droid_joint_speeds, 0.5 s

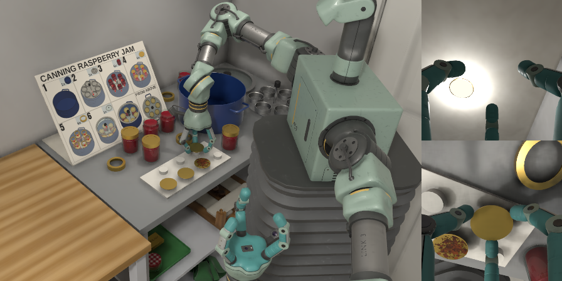R joints 101 59 -126 132 -126 79 17, 348 -282 34, -1 0 -100, -82 -57 0, 50, tips 0 -33 147, 29 17 147, -28 17 147. L joints 42 77 -79 122 -3 151 -30, 301 391 394, -1 0 100, 12 -99 0, 71, tips 0 44 146, 37 -22 146, -38 -22 146. Torso joints 380. Base. Camera 441 919 926, -9 -81 -58, -100 8 6

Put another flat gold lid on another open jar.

[0.39, 0.04, 0.08, -0.42, 0.47, 0.27, -0.80, 0.67, 0.000, 0.000, 0.000, 0.000, 0.000, 0.000, 0.000, 0.000, 0.000, 0.00, 0.00, 0.00, 0.00, 0.00, 0.00, 0.00, 0.50, 0.000, 0.000, 0.000, 0.000, 0.000, 0.000, 0.000, 0.000, 0.000, 0.000, 0.000, 0.000, 0.000]
